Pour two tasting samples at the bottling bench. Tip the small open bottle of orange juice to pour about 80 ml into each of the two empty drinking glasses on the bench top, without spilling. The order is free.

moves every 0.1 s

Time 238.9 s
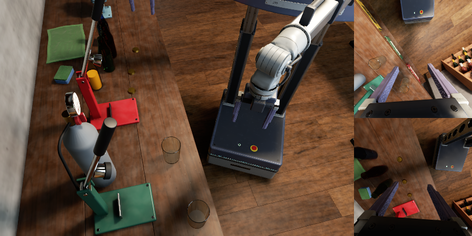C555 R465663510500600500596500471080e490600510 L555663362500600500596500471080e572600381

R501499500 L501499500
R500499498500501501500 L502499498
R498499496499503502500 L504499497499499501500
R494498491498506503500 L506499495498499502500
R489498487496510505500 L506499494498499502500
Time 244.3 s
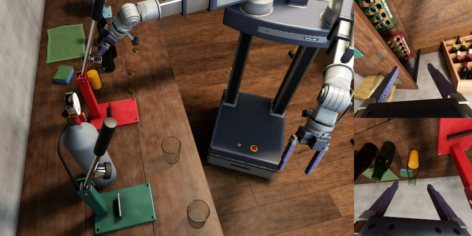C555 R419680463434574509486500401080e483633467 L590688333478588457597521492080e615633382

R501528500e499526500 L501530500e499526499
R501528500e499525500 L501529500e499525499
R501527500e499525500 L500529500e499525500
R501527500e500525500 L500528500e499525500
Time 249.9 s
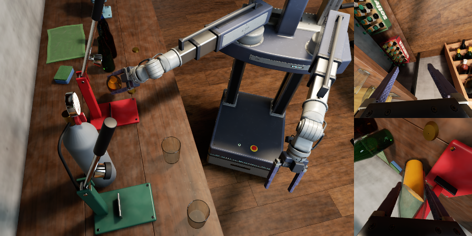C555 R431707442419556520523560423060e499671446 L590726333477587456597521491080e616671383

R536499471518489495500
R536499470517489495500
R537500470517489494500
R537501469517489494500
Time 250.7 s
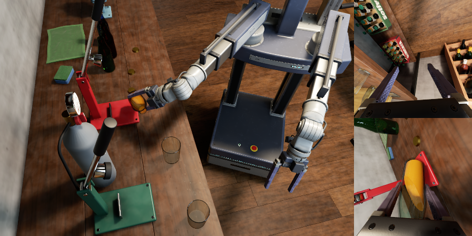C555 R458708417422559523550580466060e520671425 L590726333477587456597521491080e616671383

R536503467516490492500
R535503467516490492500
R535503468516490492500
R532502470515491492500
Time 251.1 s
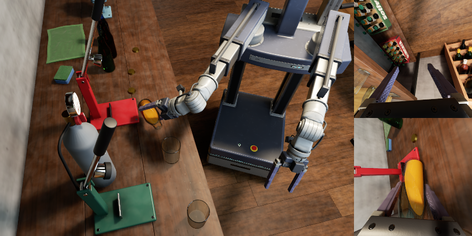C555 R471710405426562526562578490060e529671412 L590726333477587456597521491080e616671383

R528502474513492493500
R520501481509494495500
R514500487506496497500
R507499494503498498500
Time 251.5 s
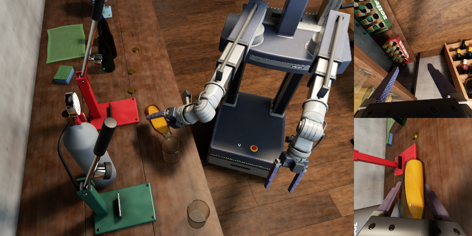C555 R477711398427563528566575503060e534671403 L590726333477587456597521491080e616671383

hold
hold
hold
hold
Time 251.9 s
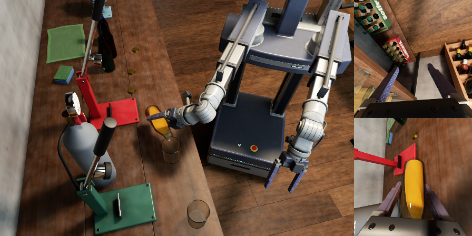C555 R478711397428563528567574505060e534671402 L590726333477587456597521491080e616671383

hold
hold
hold
hold
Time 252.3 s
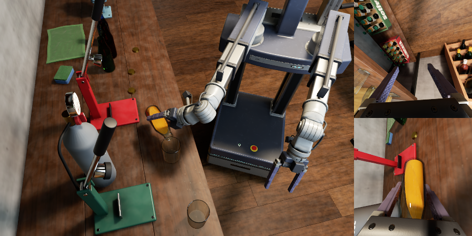C555 R478711397428563528567574505060e534671402 L590726333477587456597521491080e616671383

hold
hold
hold
hold
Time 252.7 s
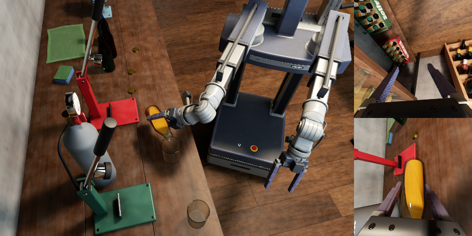C555 R478711397428563528567574505060e534671402 L590726333477587456597521491080e616671383

hold
hold
R501496503504499500500
R501494505508499499500
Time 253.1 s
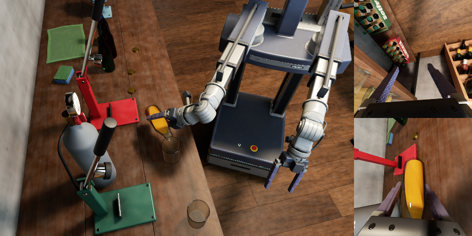C555 R478711398428563529567574506060e534671402 L590726333477587456597521491080e616671383

R501493505512498499500
R501492503513499498500
R501491502513499499500
R501490501512499499500
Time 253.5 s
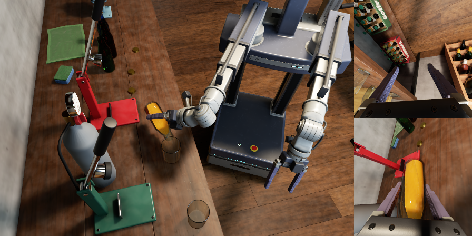C555 R478709399429559537568571518060e534671398 L590726333477587456597521491080e616671383

R501490501510499500500
R501491501509500500500
R501492501507500500500
R501493501506500500500
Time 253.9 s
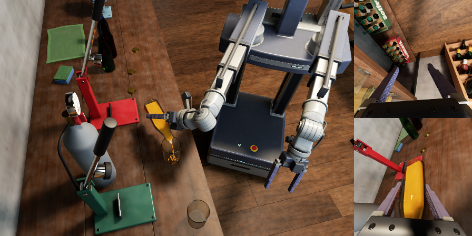C555 R478706399429555544569567528060e533671395 L590726333477587456597521491080e616671383

R501494501504500500500
R501495500503500500500
hold
R501497500501500500500
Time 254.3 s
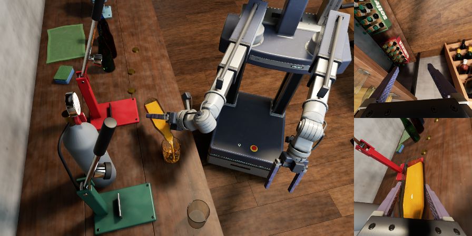C555 R478705399429553546569566530060e533671393 L590726333477587456597521491080e616671383

R501497501501500500500
hold
R501497501501500500500
R501497500502500500500
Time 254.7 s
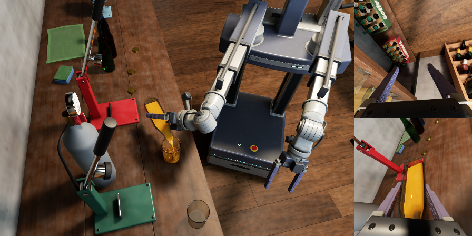C555 R478704399429552547569566531060e533671393 L590726333477587456597521491080e616671383

R501497500
R501497500
R501497501501500500500
R501496501502500500500
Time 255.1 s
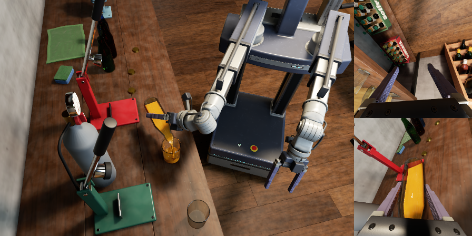C555 R478704399429551548569565533060e533671392 L590726333477587456597521491080e616671383

hold
R501497500501500500500
R501497500501500500500
R501498500
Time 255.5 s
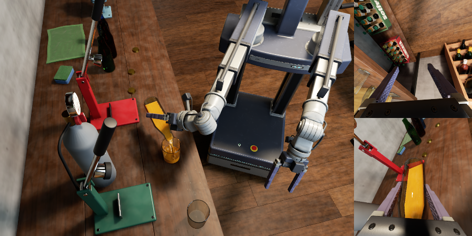C555 R478703399429550549569564534060e533671392 L590726333477587456597521491080e616671383

R500503501495500500500
R500509501488500500500
R500514501482500501500
R498514498480500501500
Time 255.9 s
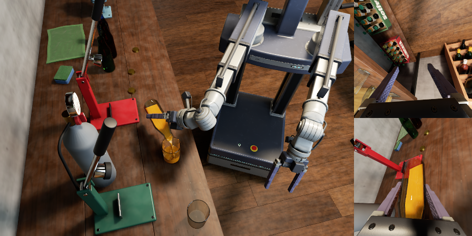C555 R478707399428557540568569523060e534671396 L590726333477587456597521491080e616671383

R485509490482500502500
R471503481485499503500
R459498469491497504500
R457495461496496504500
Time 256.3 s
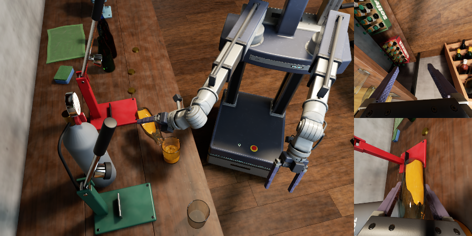C555 R467709391425560529565575512060e527671397 L590726333477587456597521491080e616671383

R462493453499495503500
R472494447499494503500
R488495442499494502500
R504497441500495501500
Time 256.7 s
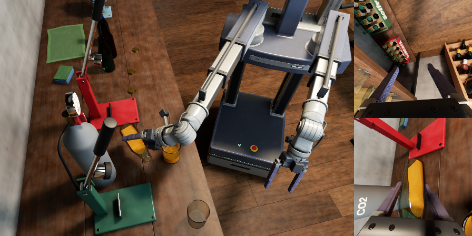C555 R457708371422558523562577516060e518671381 L590726333477587456597521491080e616671383

R520499443501495499500
R531500448501495499500
R541500453501495498500
R546501458501496498500
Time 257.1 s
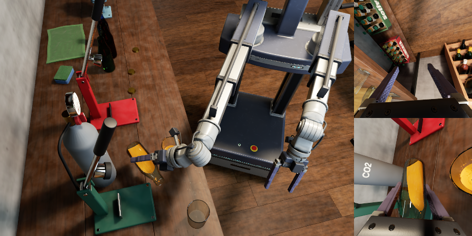C555 R469708351421559519562576521060e526671364 L590726333477587456597521491080e616671383

R550501462501497498500
R550501467501497498500
R547501473502497498500
R541501479502498498500
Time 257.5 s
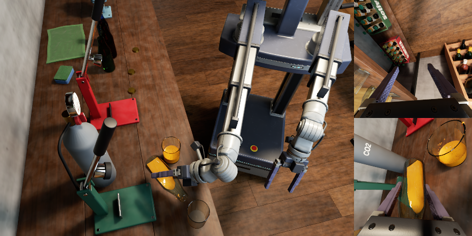C555 R487710339422561517563574525060e541671353 L590726333477587456597521491080e616671383

R531500486
R521499492
R511499497500500499500
hold
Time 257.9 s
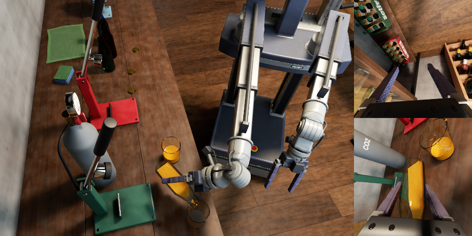C555 R494710335423561517564573525060e548671349 L590726333477587456597521491080e616671383

hold
hold
hold
hold
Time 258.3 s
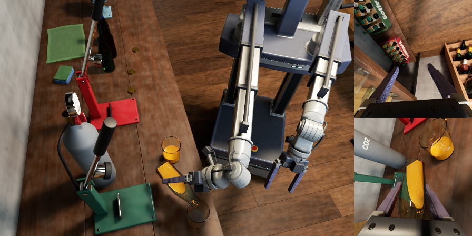C555 R494710335423562517564573525060e548671349 L590726333477587456597521491080e616671383

hold
hold
hold
hold
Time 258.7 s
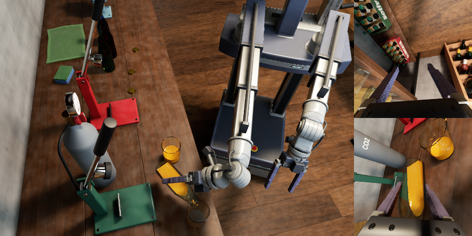C555 R494710335423562517564573525060e548671349 L590726333477587456597521491080e616671383

hold
hold
hold
R501495501504499501500
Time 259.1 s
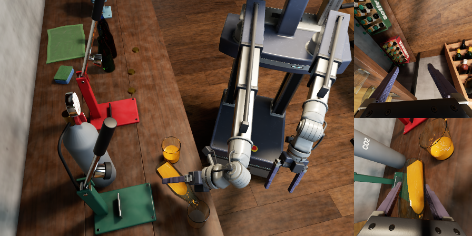C555 R494710335423562517564573525060e548671349 L590726333477587456597521491080e616671383

R501493501508499501500
R501490501512499502500
R500488501514499502500
R500487502514499502500
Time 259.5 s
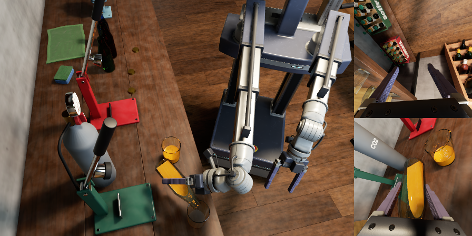C555 R494708335422558524562570536060e549671345 L590726333477587456597521491080e616671383

R501487502513500502500
R501488501511500502500
R501488501510500502500
R501490501508500501500
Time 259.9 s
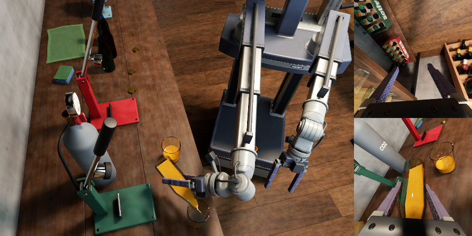C555 R494703336420551533560564548060e550671340 L590726333477587456597521491080e616671383

R501491501507500501500
R501494501505500500500
R501495501
R501496501502500500500
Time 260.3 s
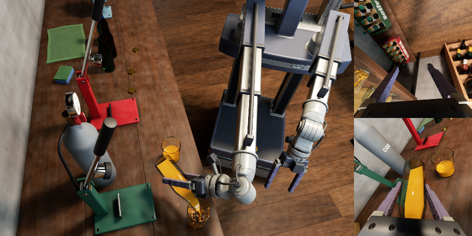C555 R494702336420548536560561551060e550671338 L590726333477587456597521491080e616671383

hold
R501497501501500500500
R501497501501500500500
R501496501
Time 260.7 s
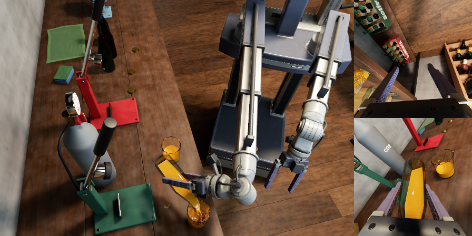C555 R494701336420547537560560553060e550671337 L590726333477587456597521491080e616671383

R500496500502500500500
hold
R501497500502500500500
R501497501
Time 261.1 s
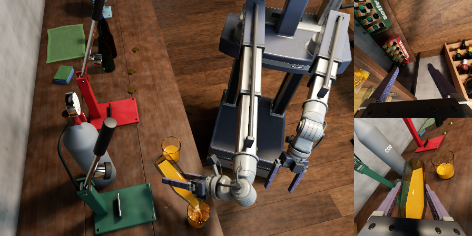C555 R494701335420546538560559554060e550671336 L590726333477587456597521491080e616671383

R501496501501500500500
R501497501502501500500
R501497501
R501497501502500500500
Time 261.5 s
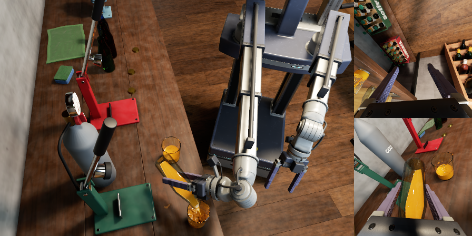C555 R495700336420546540560558555060e550671335 L590726333477587456597521491080e616671383

hold
R500502501496499500500
R499507501489500500500
R499512501484500499500
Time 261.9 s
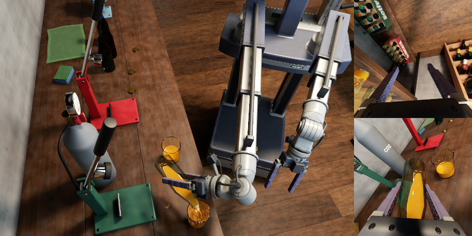C555 R494702336420548536560562550060e550671337 L590726333477587456597521491080e616671383

R499514501482500498500
R500515500482500497500
R500514500482500497500
R500511500484501497500
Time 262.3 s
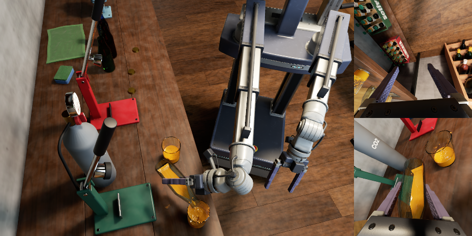C555 R494708335422558523562570535060e549671344 L590726333477587456597521491080e616671383

R500507500487501498500
R501504500491501499500
R501501500494500499500
hold
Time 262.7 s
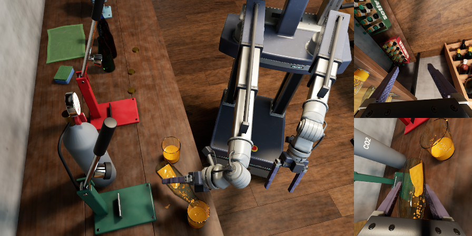C555 R494710335423561517564573527060e548671349 L590726333477587456597521491080e616671383

R501499501499500500500
hold
hold
hold
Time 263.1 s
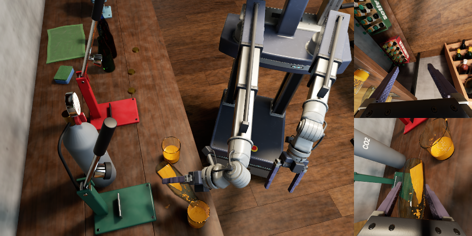C555 R494710335423562517564573526060e548671349 L590726333477587456597521491080e616671383

hold
hold
hold
hold
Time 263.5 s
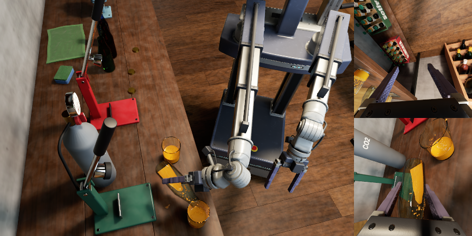C555 R494710335423562517564573526060e548671349 L590726333477587456597521491080e616671383

hold
hold
R495497503498501501500
R489496506496502502500
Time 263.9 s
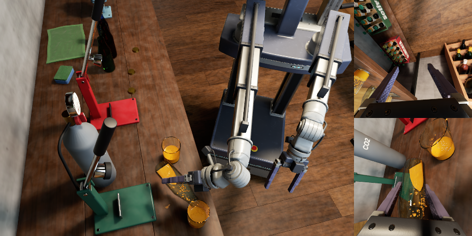C555 R494710335423561517564573525060e548671349 L590726333477587456597521491080e616671383

R479493513494503504500
R472491518492504505500
R464489526489506507500
R460488531487507508500
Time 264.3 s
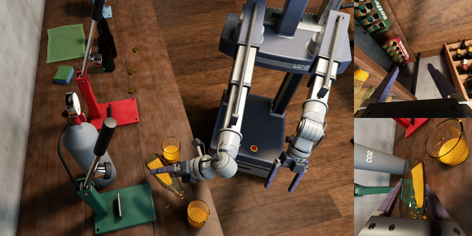C555 R482707343419557514559580512060e541671356 L590726333477587456597521491080e616671383

R458487538486507509500
R461486542486508509500
R465487545486508508500
R468488548486509508500
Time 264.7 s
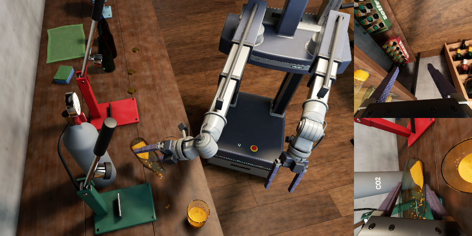C555 R467703358415551513550586491060e531671371 L590726333477587456597521491080e616671383

R470489551487509507500
R472489553487509507500
R475491554487509506500
R477491555486510506500
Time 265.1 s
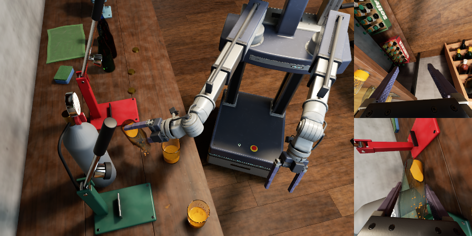C555 R457700378412546515540587470060e524671389 L590726333477587456597521491080e616671383

R479493555487510505500
R479494556487509505500
R479495557487509504500
R479496557486509504500
